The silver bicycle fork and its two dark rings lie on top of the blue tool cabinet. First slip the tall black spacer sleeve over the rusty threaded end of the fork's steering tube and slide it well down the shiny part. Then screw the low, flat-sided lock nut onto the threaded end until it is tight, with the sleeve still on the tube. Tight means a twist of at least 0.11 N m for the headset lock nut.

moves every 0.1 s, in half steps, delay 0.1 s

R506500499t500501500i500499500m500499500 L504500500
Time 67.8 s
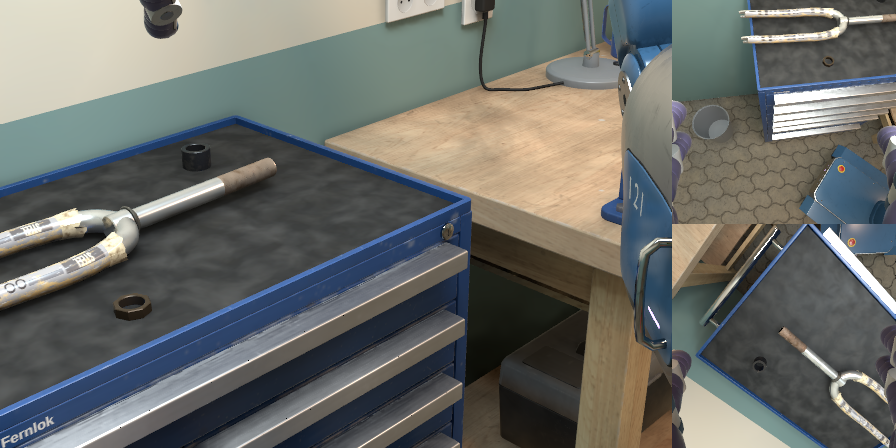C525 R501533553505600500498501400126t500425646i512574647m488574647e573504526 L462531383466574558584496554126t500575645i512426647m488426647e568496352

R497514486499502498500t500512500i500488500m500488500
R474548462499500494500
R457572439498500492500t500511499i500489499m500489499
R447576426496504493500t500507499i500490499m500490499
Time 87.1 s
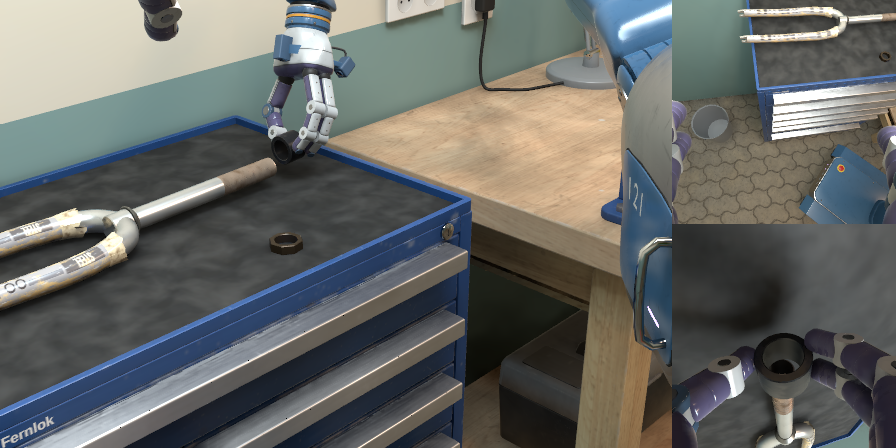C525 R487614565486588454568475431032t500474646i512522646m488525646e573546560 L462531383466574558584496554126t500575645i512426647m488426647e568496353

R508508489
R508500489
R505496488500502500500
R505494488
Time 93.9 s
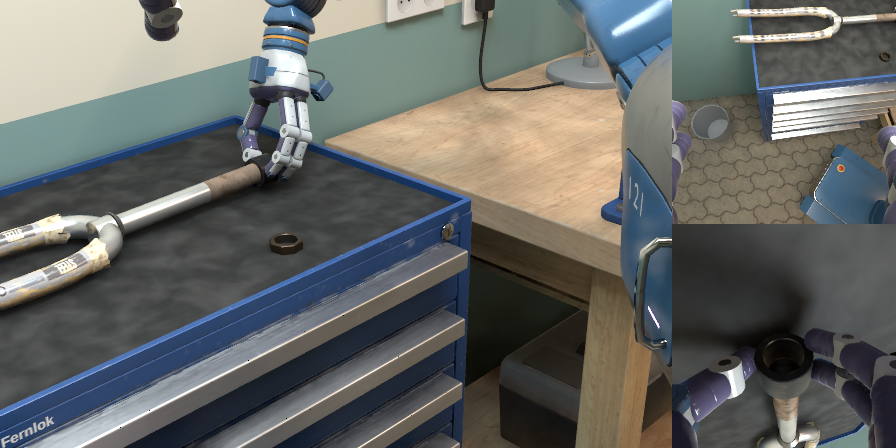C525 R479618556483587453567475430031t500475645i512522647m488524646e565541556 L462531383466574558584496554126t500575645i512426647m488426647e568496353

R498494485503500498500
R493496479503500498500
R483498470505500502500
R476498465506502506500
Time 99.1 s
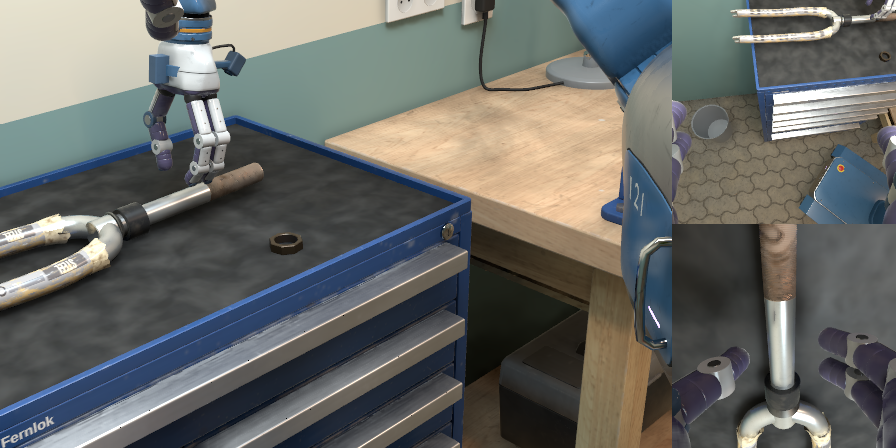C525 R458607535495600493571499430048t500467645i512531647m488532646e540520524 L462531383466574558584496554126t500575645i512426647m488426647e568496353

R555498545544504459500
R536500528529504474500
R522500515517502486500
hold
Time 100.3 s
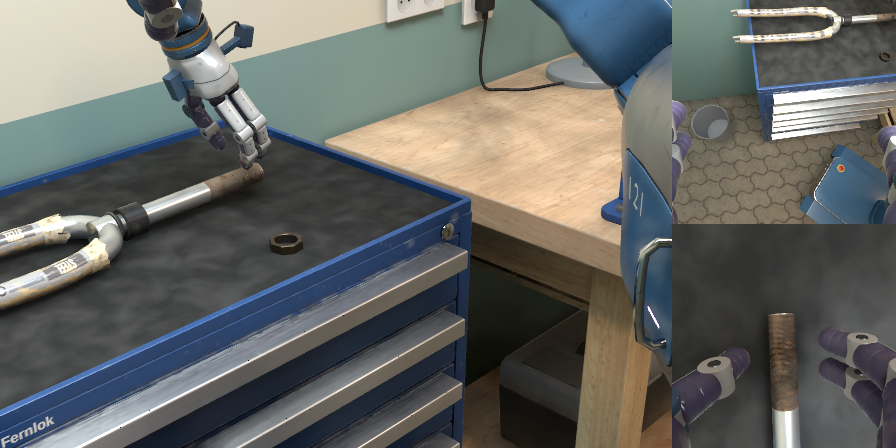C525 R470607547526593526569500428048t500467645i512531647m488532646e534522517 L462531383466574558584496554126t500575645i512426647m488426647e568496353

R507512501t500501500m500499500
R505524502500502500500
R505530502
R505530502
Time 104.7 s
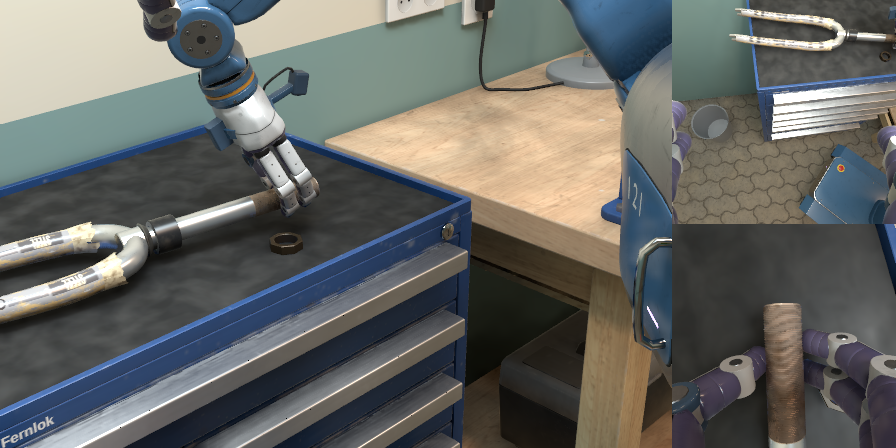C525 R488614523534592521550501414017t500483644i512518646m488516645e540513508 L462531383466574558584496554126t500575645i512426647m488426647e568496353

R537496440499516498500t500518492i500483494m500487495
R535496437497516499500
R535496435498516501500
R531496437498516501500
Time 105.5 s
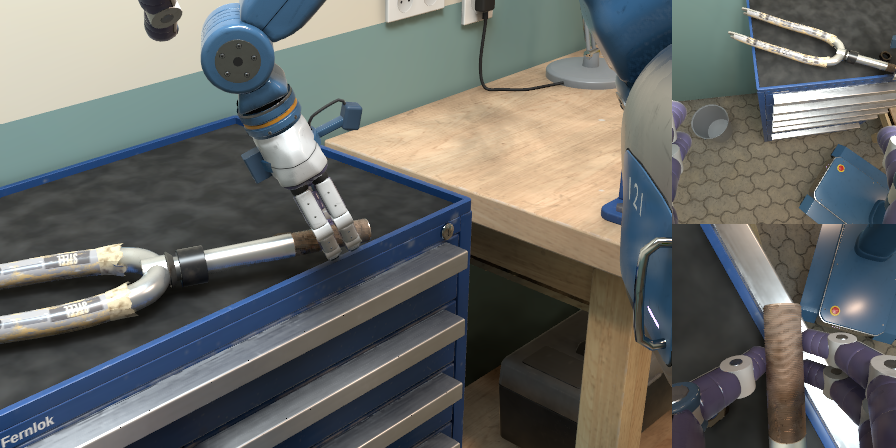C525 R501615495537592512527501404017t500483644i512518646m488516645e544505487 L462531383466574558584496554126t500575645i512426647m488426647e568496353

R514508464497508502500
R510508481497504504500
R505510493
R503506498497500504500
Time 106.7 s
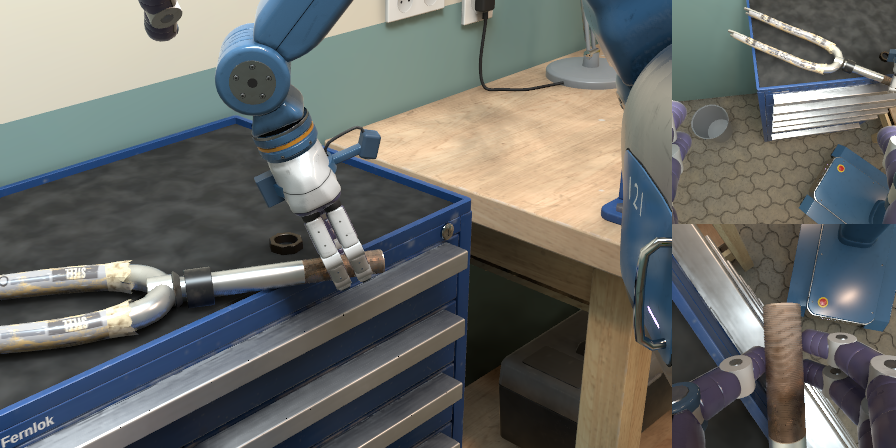C525 R504618487536593508521500402017t500482645i512518646m488515646e544505479 L462531383466574558584496554126t500575645i512426647m488426647e568496353

Rt500496500i500504500m500504500
Rt500490500i500510500m500512500
R504500500t500489500i500510500m500512500
Rt500493500i500507500m500509500
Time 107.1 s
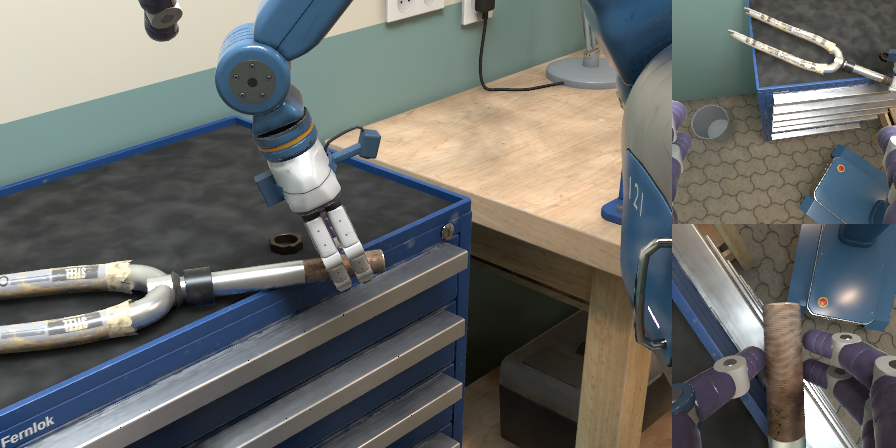C525 R504618487535593508521500402027t500477645i512522646m488520646e545505479 L462531383466574558584496554126t500575645i512426647m488426647e568496353

hold
hold
hold
hold
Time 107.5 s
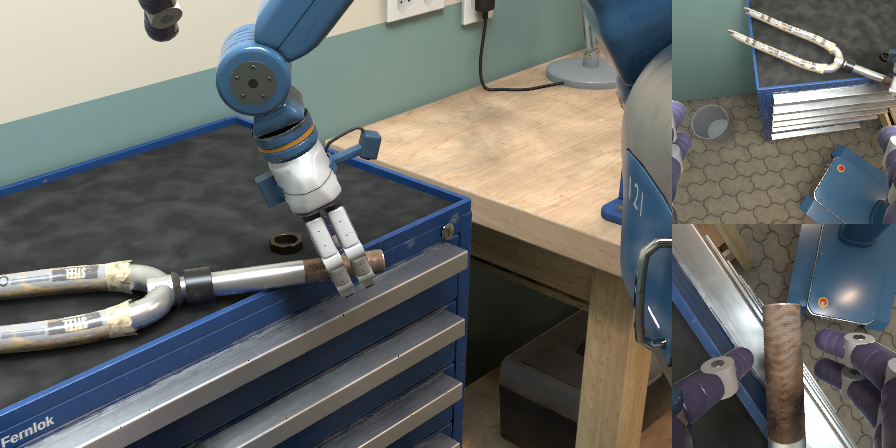C525 R504619487535593508521500402042t500470645i512529646m488529646e544505479 L462531383466574558584496554126t500575645i512426647m488426647e568496353

hold
hold
R504500500
hold
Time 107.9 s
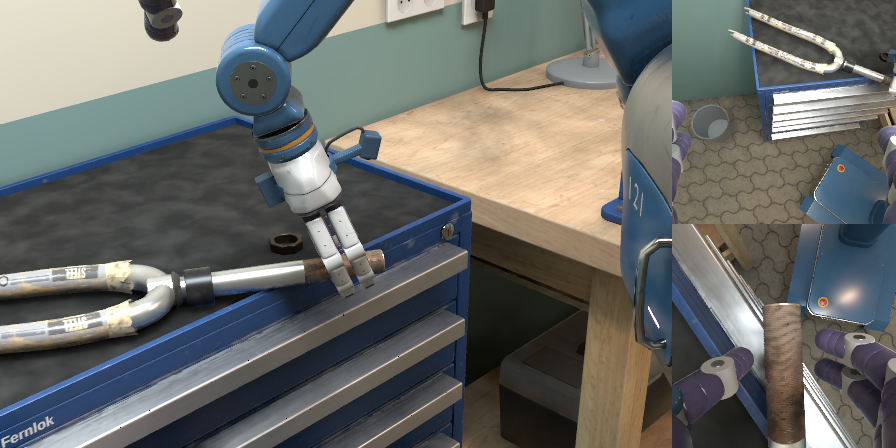C525 R504619487536593508521500402042t500470645i512529646m488529646e544505479 L462531383466574558584496554126t500575645i512426647m488426647e568496353

hold
R502498499
R502494499t500497500i500503500m500503500
R503480498
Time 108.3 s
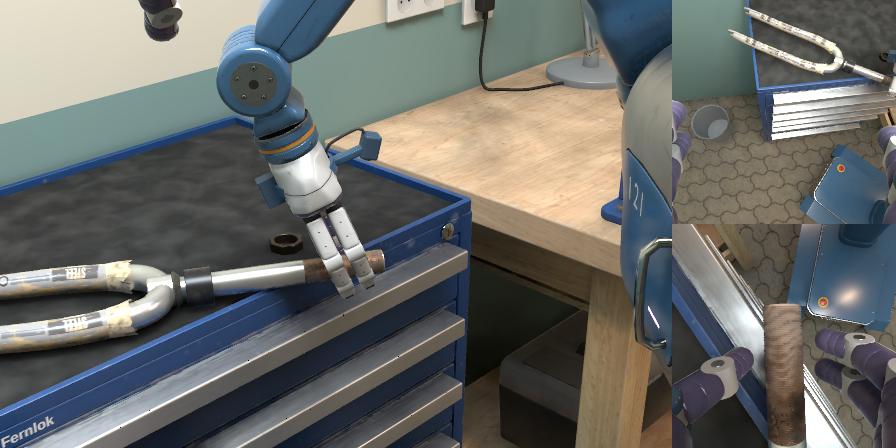C525 R504619487535593508521500402042t500470645i512529646m488529646e544505479 L462531383466574558584496554126t500575645i512426647m488426647e568496353

R503462501501502502500
R499448507501508506500
R496442514502516512500
R488444527504530523500
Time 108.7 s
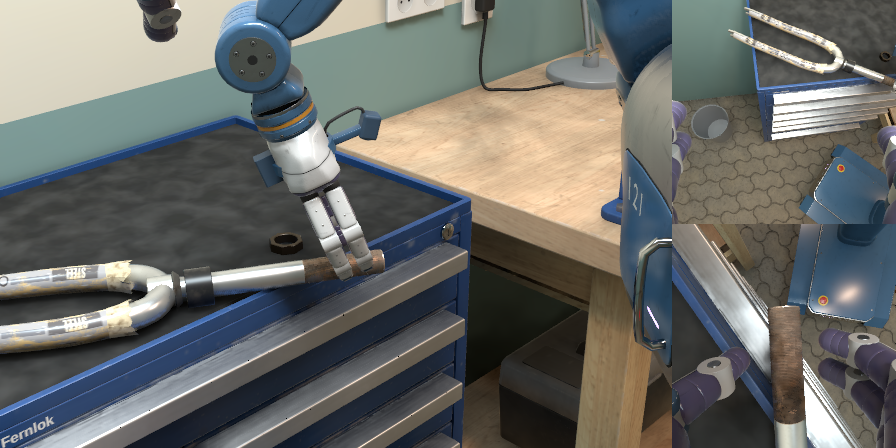C525 R503612488534594507518501402047t500467645i512532646m488532646e549502480 L462531383466574558584496554126t500575645i512426647m488426647e568496353

R482450538504544532500
R475470546503558535500
R472494548503564530500
R469520547505564525500
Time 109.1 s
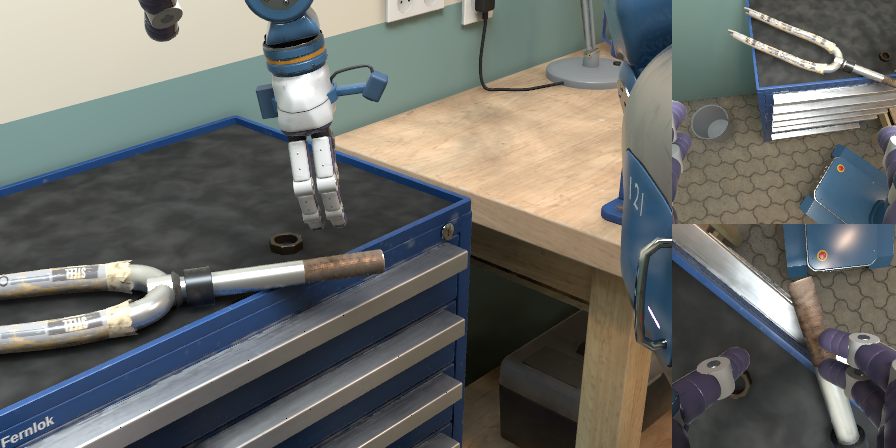C525 R498602495515599502486504401048t500467645i512532646m488532646e561497495 L462531383466574558584496554126t500575645i512426647m488426647e568496353

R471540542503560517500
R480542530501546511500
R488532520501530506500
R499516510502514503500
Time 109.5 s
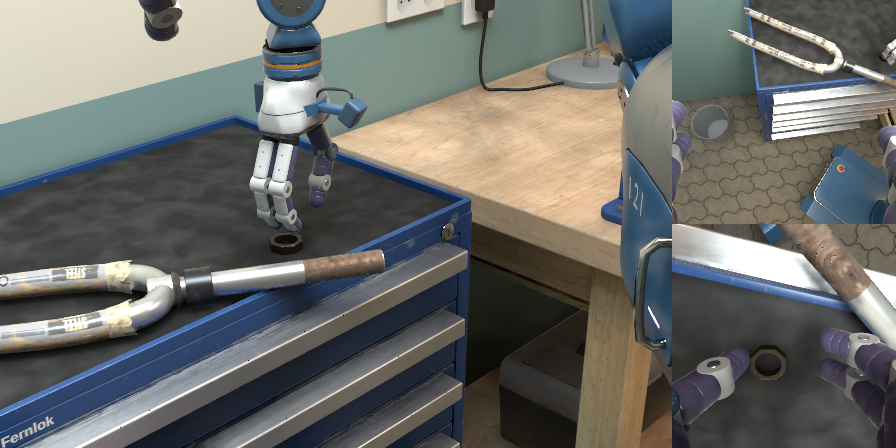C525 R491609503501600499446500416048t500467645i512532646m488532646e560501510 L462531383466574558584496554126t500575645i512426647m488426647e568496353

R505504504
hold
hold
hold
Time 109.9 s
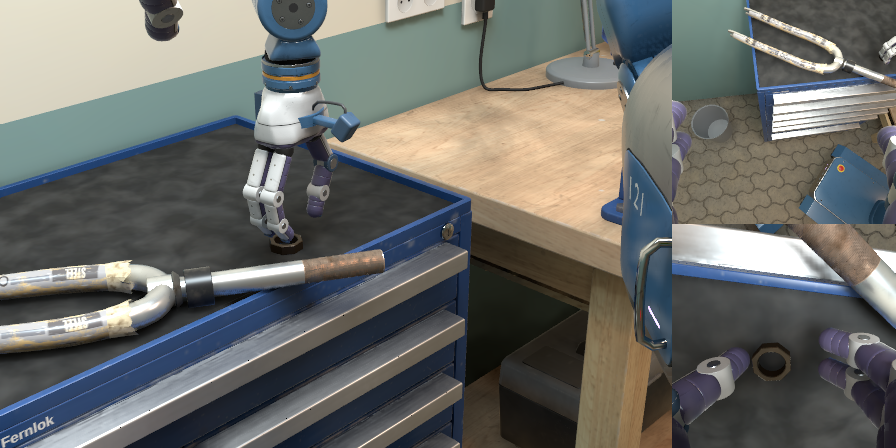C525 R490611504500600500441500419048t500467645i512532646m488532646e559502512 L462531383466574558584496554126t500575645i512426647m488426647e568496353

hold
R505498504
R506498506
hold
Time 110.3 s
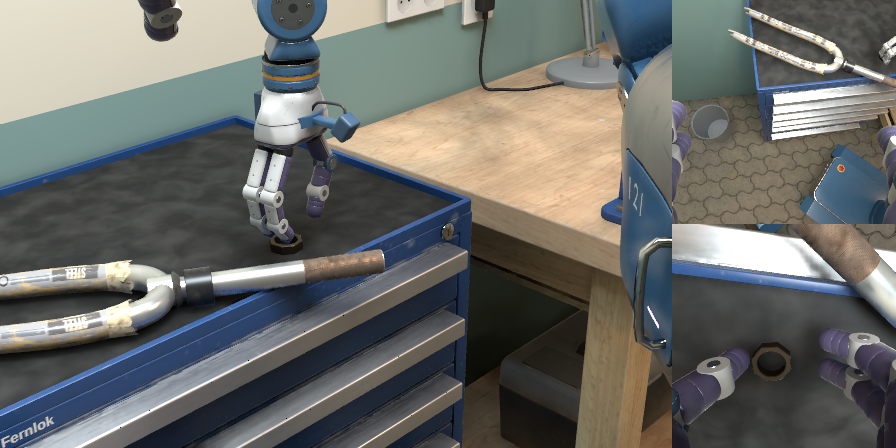C525 R490611504500600500441500419048t500467645i512532646m488532646e559502512 L462531383466574558584496554126t500575645i512426647m488426647e568496353

hold
hold
hold
hold
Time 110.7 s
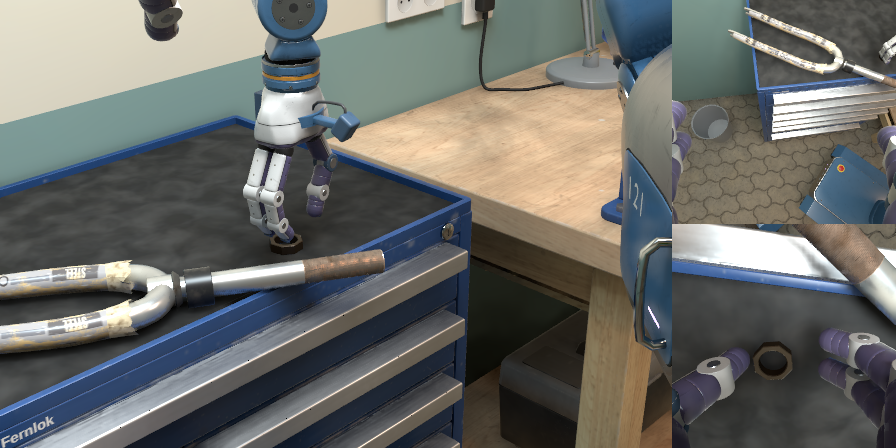C525 R490612505500600500441500419048t500467645i512532646m488532646e559502512 L462531383466574558584496554126t500575645i512426647m488426647e568496353

R501502513
R495506524500498500500
R493512529
R492516527502498499500
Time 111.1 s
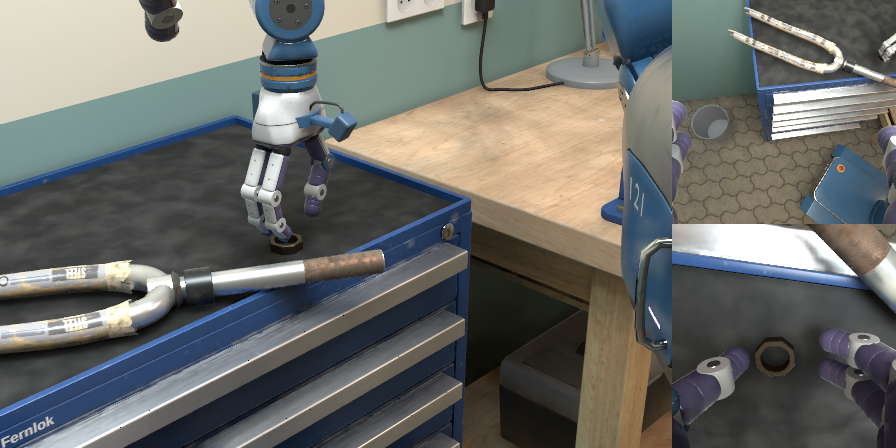C525 R489612507500600500442500419048t500467645i512532646m488532646e558503515 L462531383466574558584496554126t500575645i512426647m488426647e568496353

R496518521502498499500
R501518513
R504518507
R506516503500500500500
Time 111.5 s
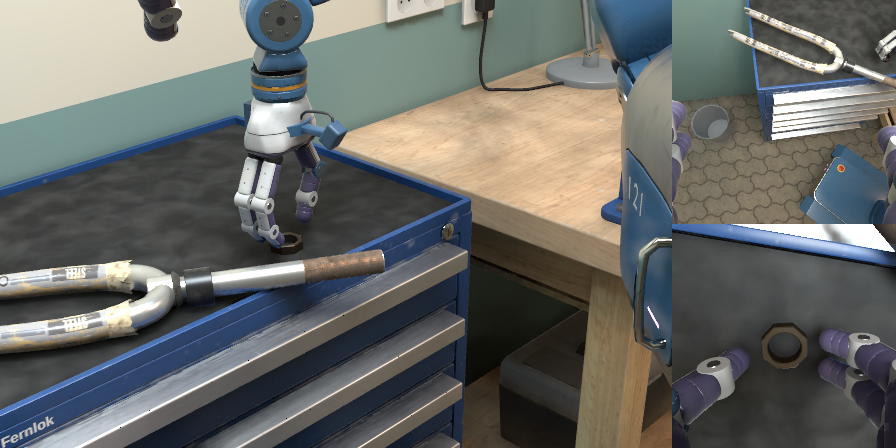C525 R487617511500600500443500418048t500467645i512532646m488532646e555507519 L462531383466574558584496554126t500575645i512426647m488426647e568496353

R506512503
R506506503
R506502503
hold
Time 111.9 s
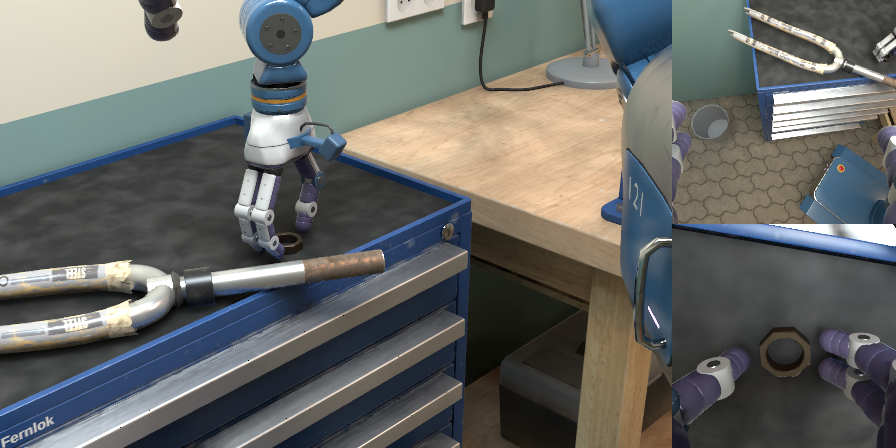C525 R487620511501600500443500418048t500467645i512532646m488532646e553508519 L462531383466574558584496554126t500575645i512426647m488426647e568496353

hold
hold
hold
hold
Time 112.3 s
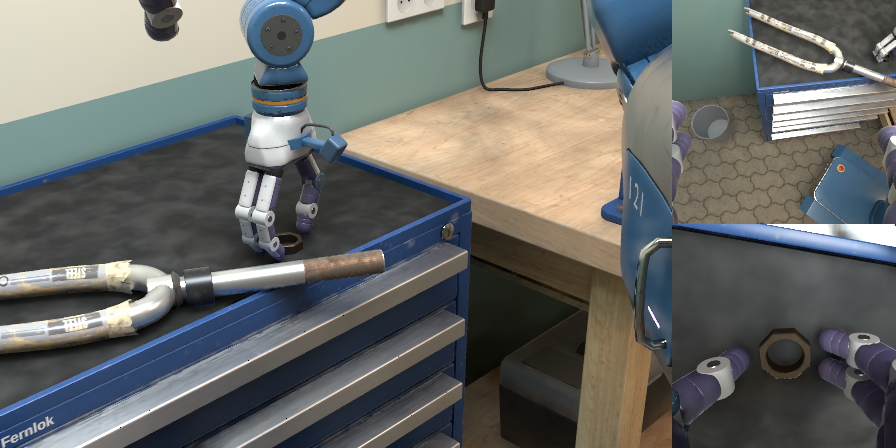C525 R487620511500600500443500418048t500467645i512532646m488532646e553508519 L462531383466574558584496554126t500575645i512426647m488426647e568496353

R505502504
R505504504
R506504503
R507504505
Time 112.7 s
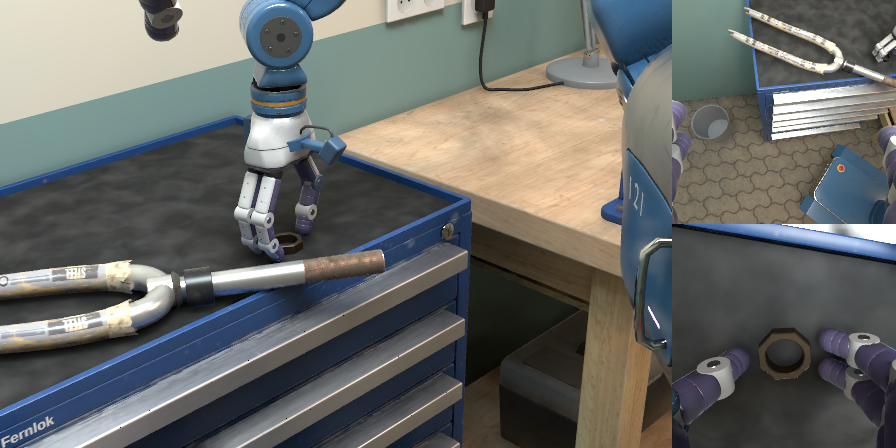C525 R487621511500600500443500418048t500467645i512532646m488532646e553508519 L462531383466574558584496554126t500575645i512426647m488426647e568496353

R507504505
Rm500500501
Ri500500501
hold
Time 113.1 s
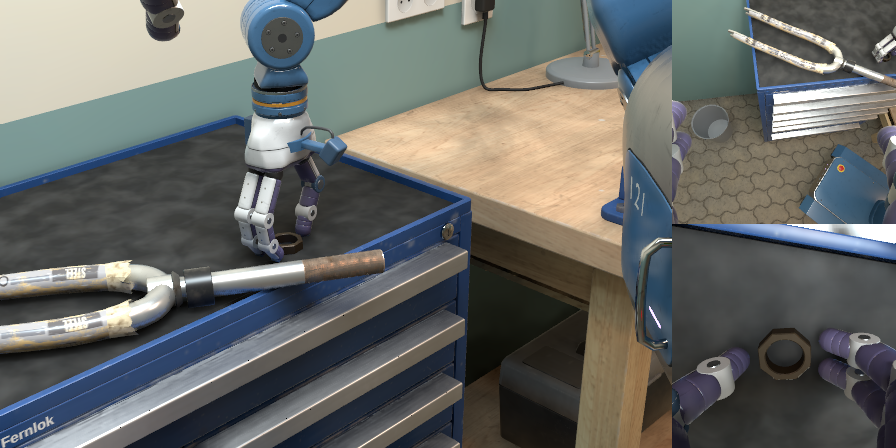C525 R487621511500600500443500418048t500467645i512532646m488532646e553509520 L462531383466574558584496554126t500575645i512426647m488426647e568496353

hold
Rm500501501
hold
Ri500501501
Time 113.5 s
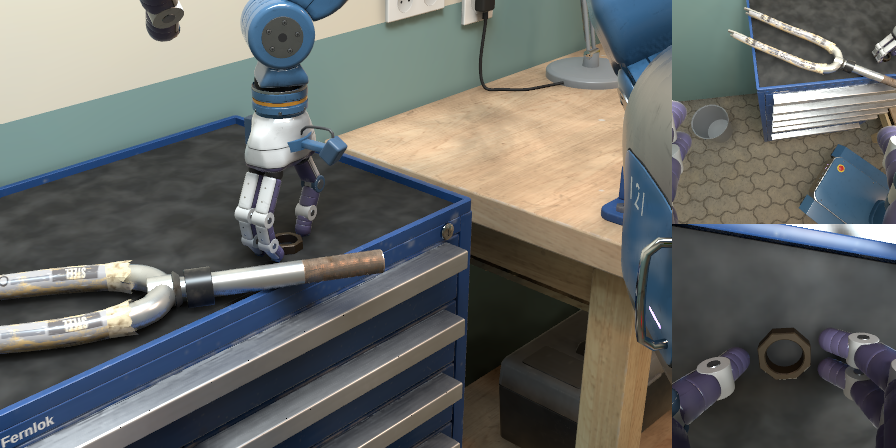C525 R487621511500600499443499418047t500467645i512532647m488532646e553509520 L462531383466574558584496554126t500575645i512426647m488426647e568496353

hold
hold
R506508503
R507510505t500504500i500495500m500495500
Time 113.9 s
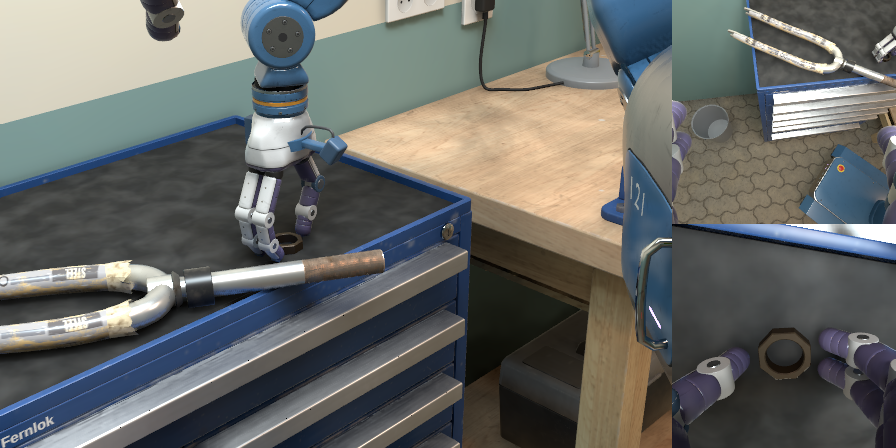C525 R487620511500600499443499418047t500467645i512532647m488532647e553509520 L462531383466574558584496554126t500575645i512426647m488426647e568496353

R507510505i500495500m500495500
Rt500504500
R507510505501500497500t500504500i500495500m500495500
Rt500504500i500495500m500495500
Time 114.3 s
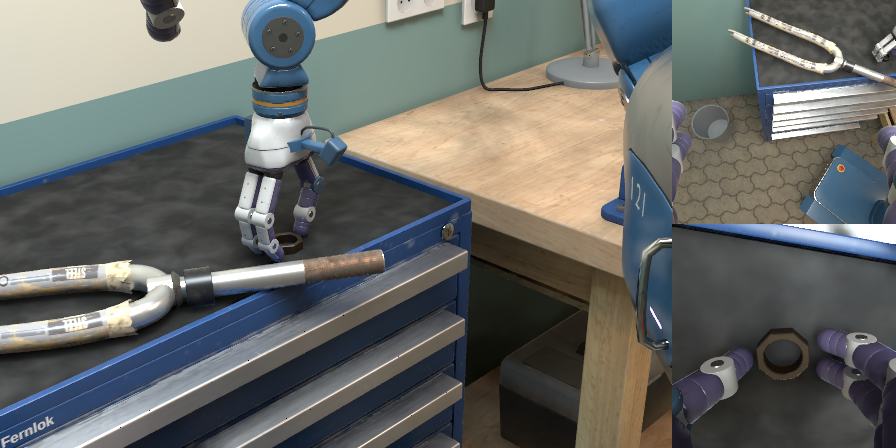C525 R486621511499600499443499418043t500470645i512530647m488530647e553509520 L462531383466574558584496554126t500575645i512426647m488426647e568496353

Ri500495500m500495500
Rt500504500i500495500m500499500
Rt500504500i500495500
Rt500504500i500495500m500501500
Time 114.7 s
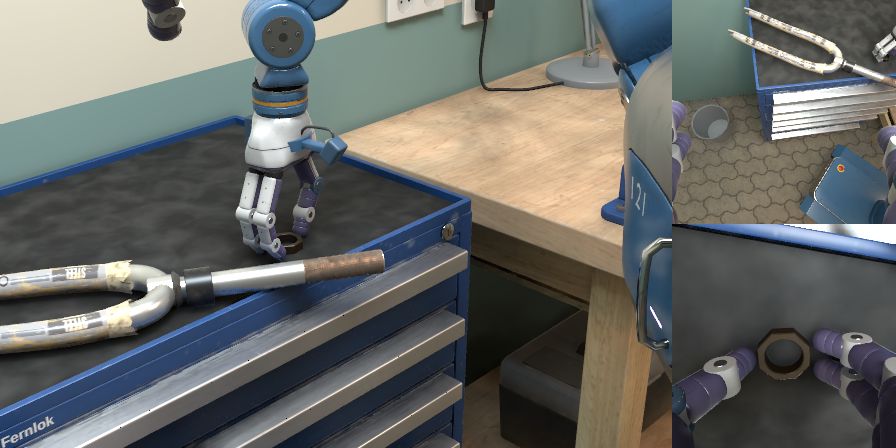C525 R487621511499600499443499418039t500472645i512527647m488528647e553509520 L462531383466574558584496554126t500575645i512426647m488426647e568496353

Rt500499500i500495500
Ri500495500
Ri500495500
Rt500505499i500496499m500497499
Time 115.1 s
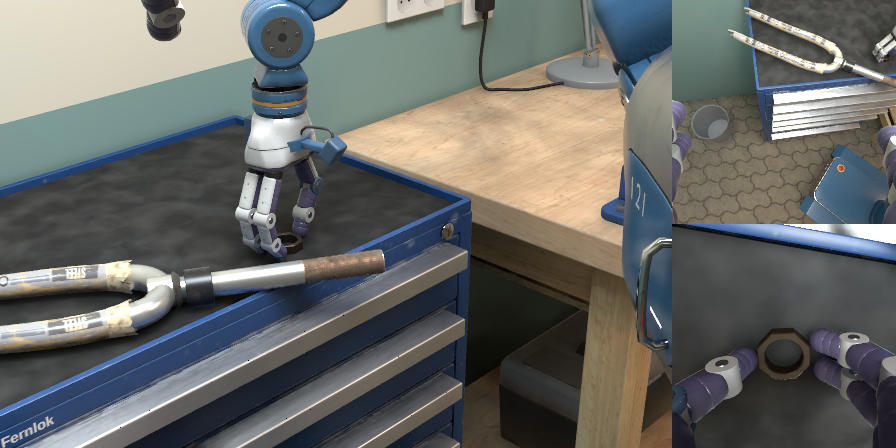C525 R487621511500600499443499418037t500473645i512526647m488528646e553509520 L462531383466574558584496554126t500575645i512426647m488426647e568496353

Rt500512497i500492498m500492498
Rt500518495i500488496m500487497
Rt500515496m500490498
Rt500513496i500486497m500491498
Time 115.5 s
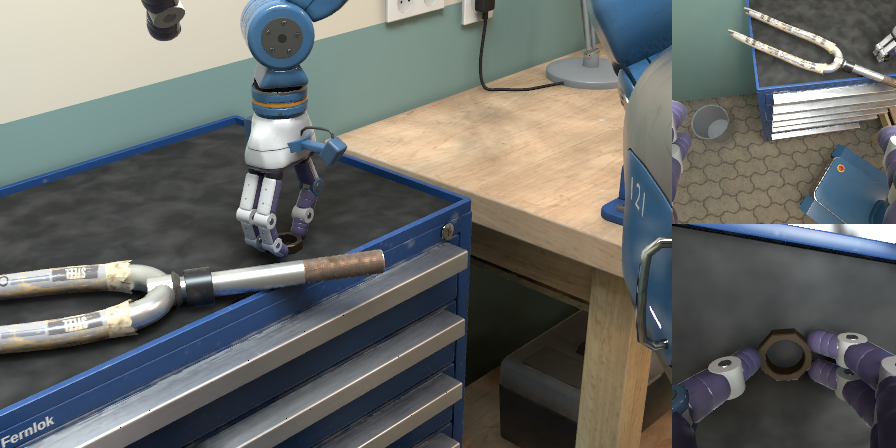C525 R487621511500600499443499418030t500477644i512524646m488524645e553509520 L462531383466574558584496554126t500575645i512426647m488426647e568496353

Rt500513496
hold
hold
L503498501
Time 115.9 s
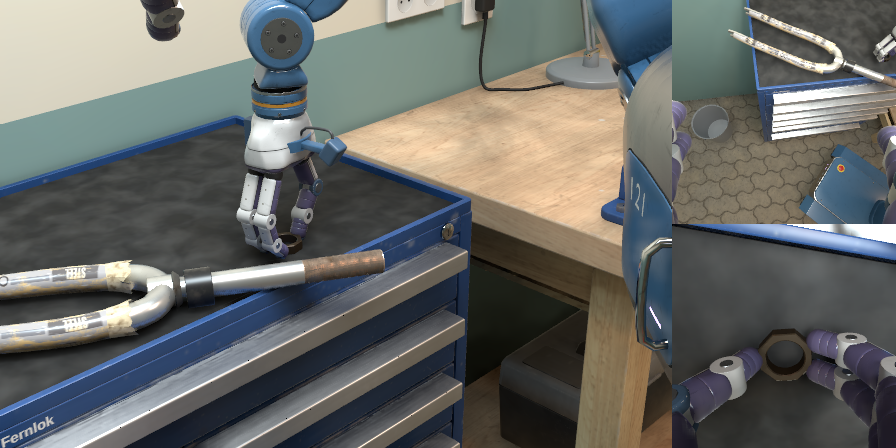C525 R487621511500600499443500418029t500477644i512523646m488523645e552509520 L462531383466574558584496554126t500575645i512426647m488426647e568496353

R507500505e460508481 L503490501e448504509
R507486505e460494481 L503476501e448490509
R507466505e461478480 L503460501e447478511
R508448502e467468477 L506448499e445472512
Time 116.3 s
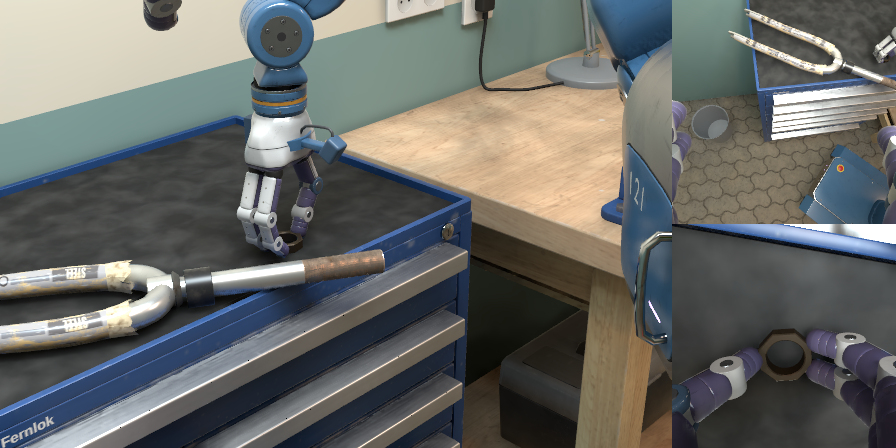C525 R487620511500600499443500418029t500477644i512523646m488523645e552507520 L462529383466574558584496554126t500575645i512426647m488426647e568494353

R510448501e465468478 L508450498e444472511
R508454502e460472479 L508458498e446472510
R505456504e460472479 L504460500e446472510
R505458504e460472479 L503460501e446472510
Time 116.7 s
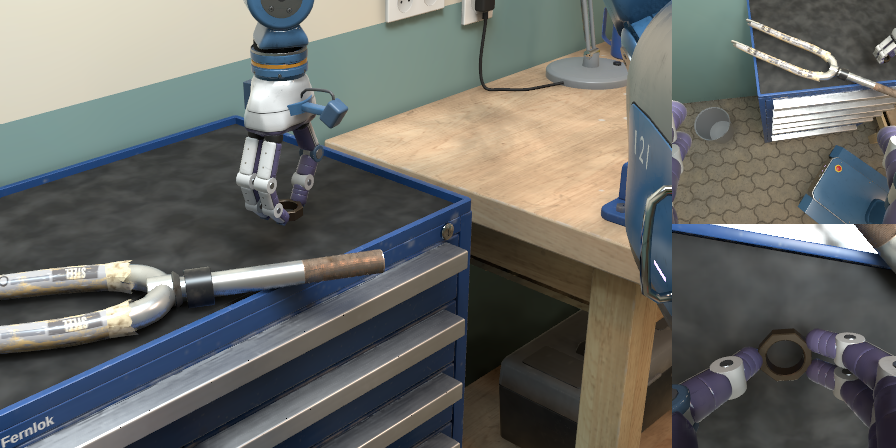C525 R487609511500600499443499418029t500477644i512523646m488523645e553497520 L462518383466574558584496554126t500575645i512426647m488426647e568485353

R507464505e459474480 L504462500e446474510
R507474505e453480481 L506472499e447476507
R508488502
R506496503
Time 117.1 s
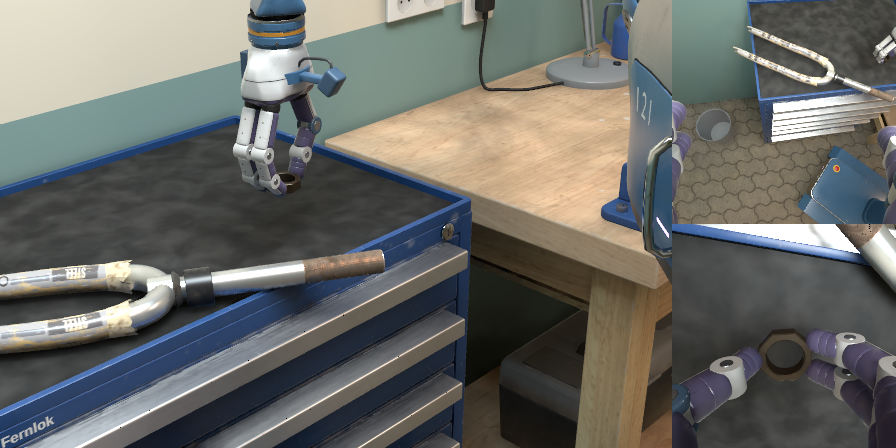C525 R487602511500600499443499418029t500477644i512523646m488523645e553489520 L462511383466574558584496554126t500575645i512426647m488426647e568476353

hold
hold
hold
hold
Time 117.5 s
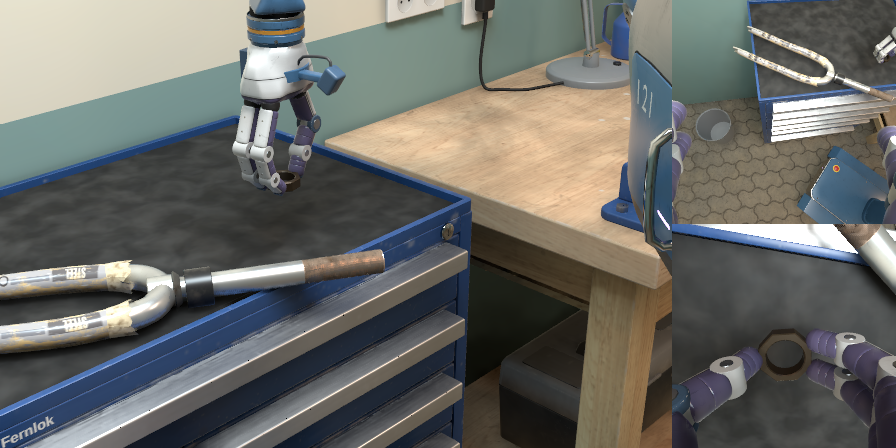C525 R487602511500600499443500418029t500477644i512523646m488523645e552489520 L461511383466574558584496554126t500575645i512426647m488426647e568475352

hold
hold
hold
hold
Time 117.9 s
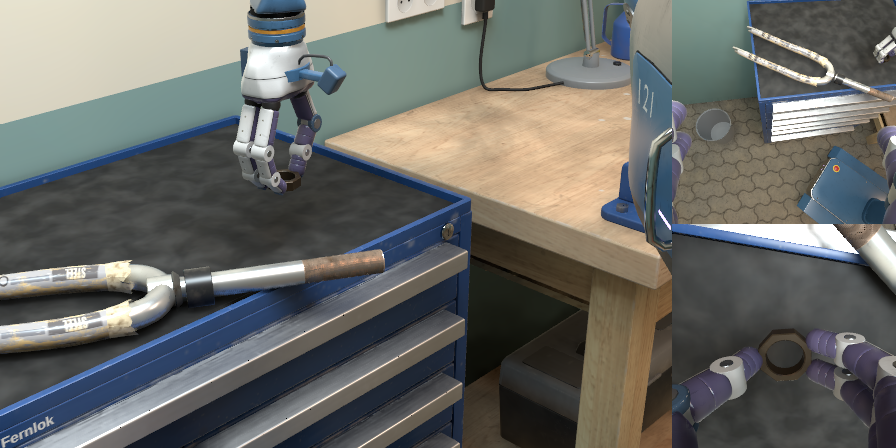C525 R487601511500600499443499418029t500477644i512523646m488523645e552489520 L462511383466574558584496554126t500575645i512426647m488426647e568475352

hold
hold
hold
hold
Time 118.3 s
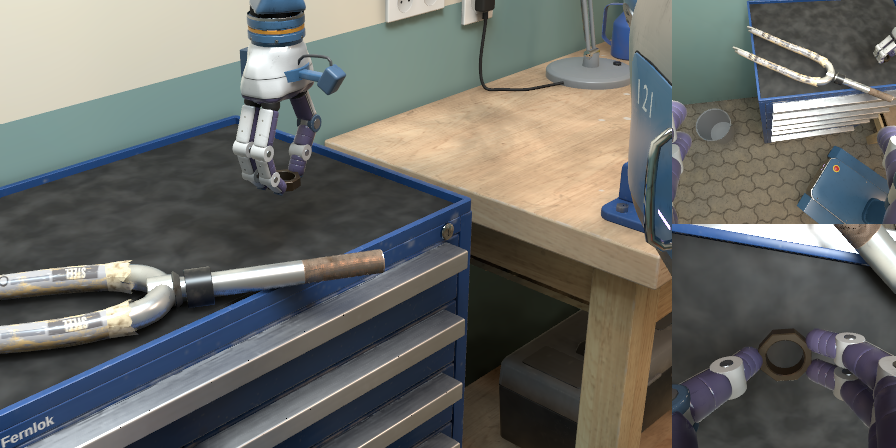C525 R487602511500600499443500418029t500477644i512523646m488523645e552489520 L462511383466574558584496554126t500575645i512426647m488426647e568475352

hold
hold
hold
hold
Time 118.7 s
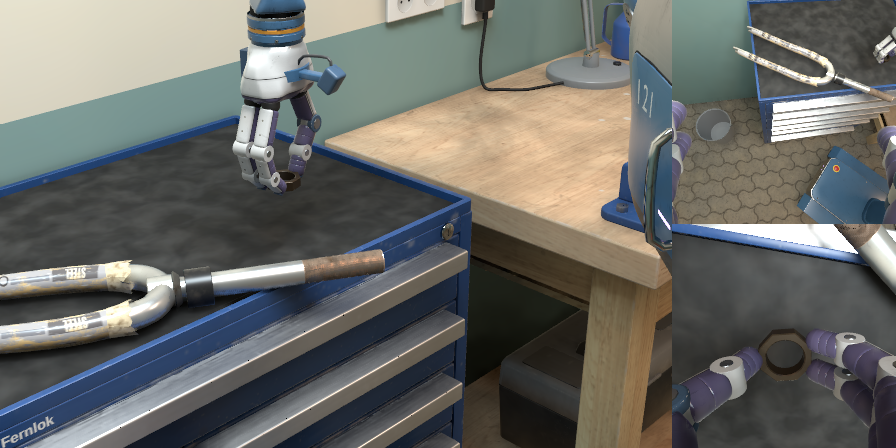C525 R487602511500600499443500418029t500477644i512523646m488523645e552489520 L462511383466574558584496554126t500575645i512426647m488426647e568475352

hold
hold
hold
hold
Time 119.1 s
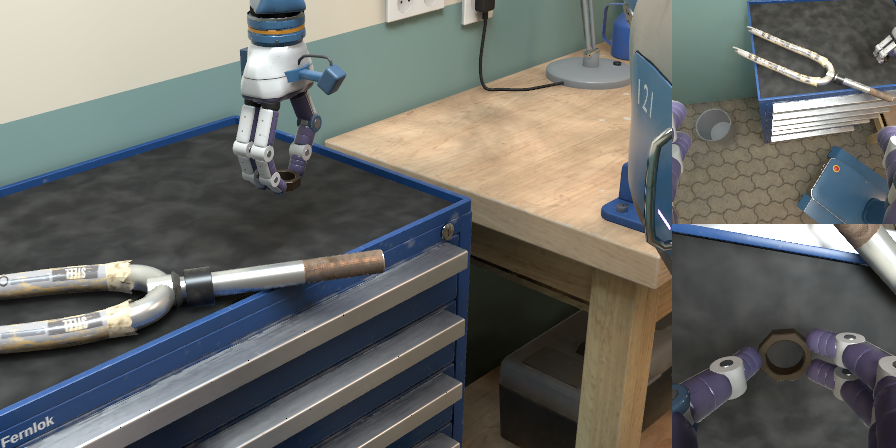C525 R487602511500600499443500418029t500477644i512523646m488523645e552489520 L462511383466574558584496554126t500575645i512426647m488426647e568475352

hold
hold
hold
hold
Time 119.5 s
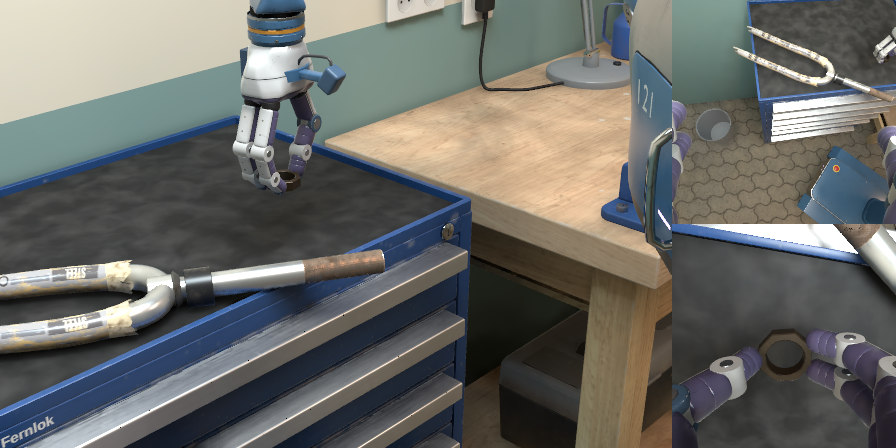C525 R487602511500600499443500418029t500477644i512523646m488523645e552489520 L462511383466574558584496554126t500575645i512426647m488426647e568475352

hold
hold
hold
hold
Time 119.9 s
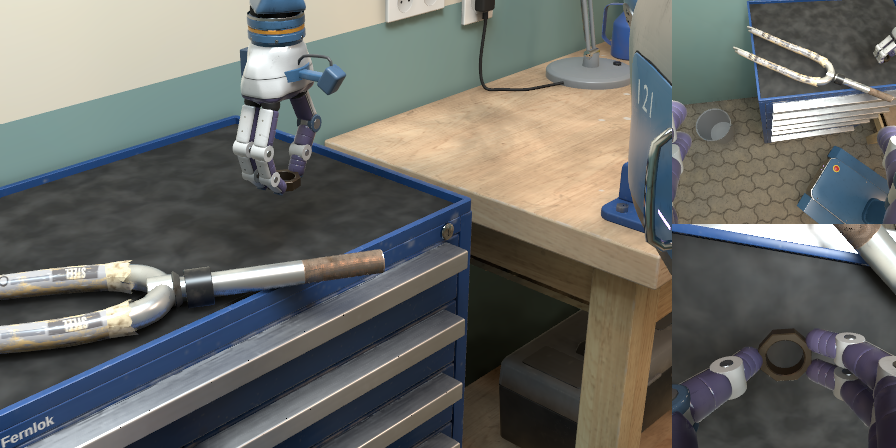C525 R487602511500600499443500418029t500477644i512523646m488523645e552489520 L462511383466574558584496554126t500575645i512426647m488426647e568475352

hold
hold
hold
hold
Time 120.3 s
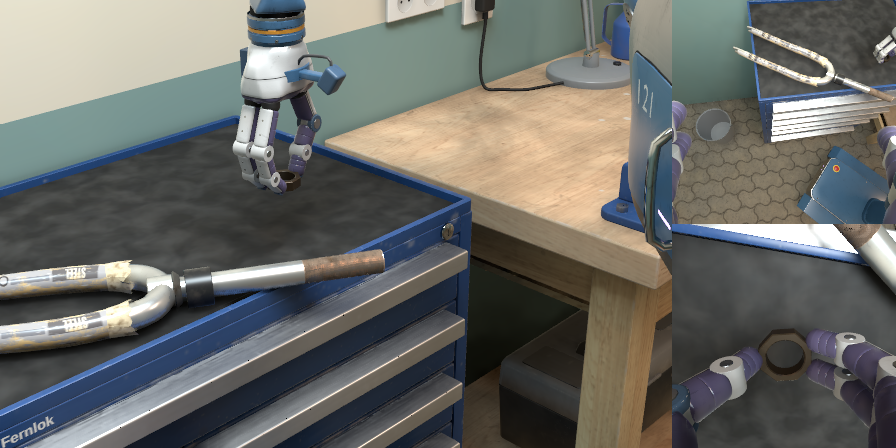C525 R487602511500600499443500418029t500477644i512523646m488523645e552489520 L462511383466574558584496554126t500575645i512426647m488426647e568475352

hold
hold
hold
hold
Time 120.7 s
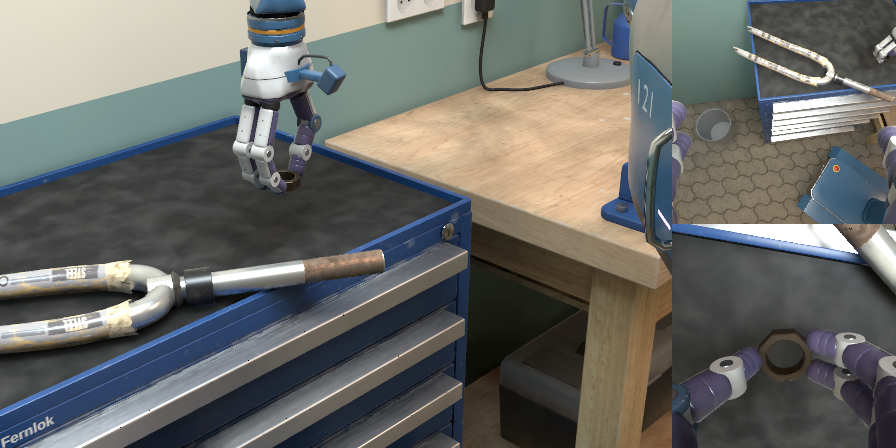C525 R487602511500600499443500418029t500477644i512523646m488523645e552489520 L462511383466574558584496554126t500575645i512426647m488426647e568475352

hold
R530498481481500486500
R555500455458500471500
R566498433442500466500
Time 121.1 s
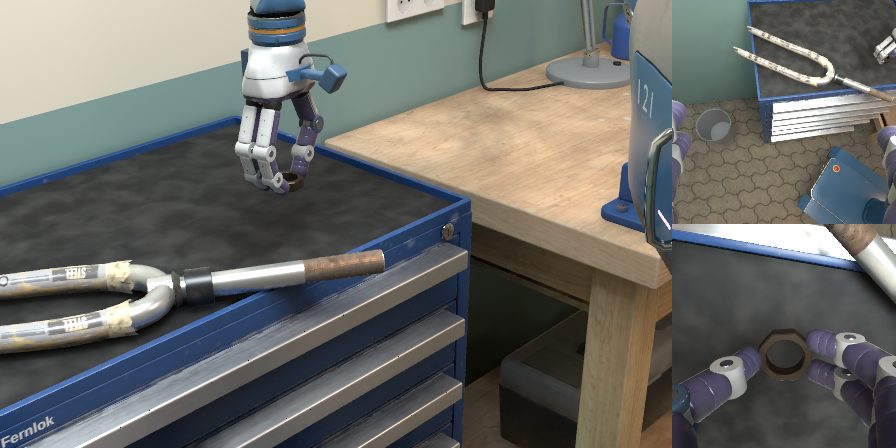C525 R489602509505600494443497418029t500477644i512523646m488523645e552489521 L462511383466574558584496554126t500575645i512426647m488426647e568475352

R569494418430502466500
R567490407422506471500
R566488401417510475500
R568490405416518476500
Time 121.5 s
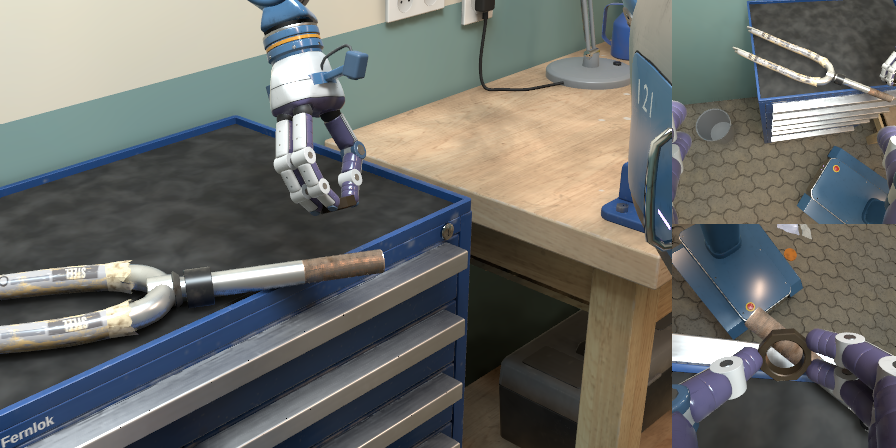C525 R503601490526581448439472426029t500477644i512523646m488523645e551497531 L462511383466574558584496554126t500575645i512426647m488426647e568475352

R567492414420526476500
R567492423425532473500
R568494430428540469500
R565496445435546465500
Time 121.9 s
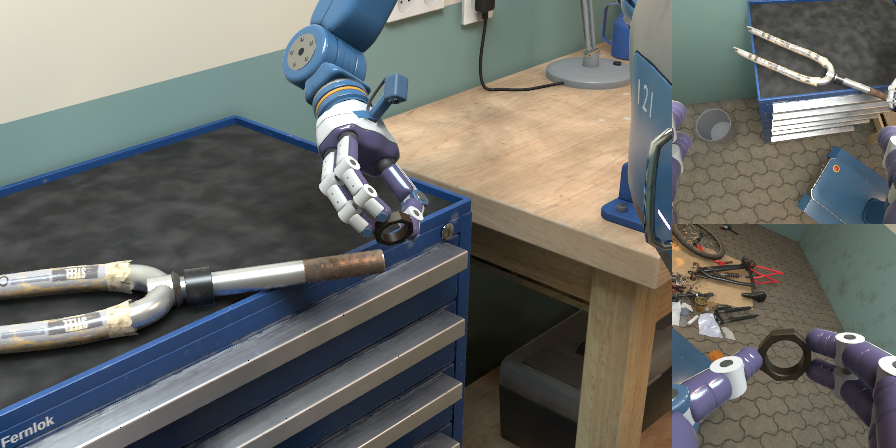C525 R516598468524533409422450462029t500477644i512523646m488523645e549513543 L462511383466574558584496554126t500575645i512426647m488426647e568475352

R559500462442550462500
R550506483448556460500
R539516504458562462500
R527530528471568468500
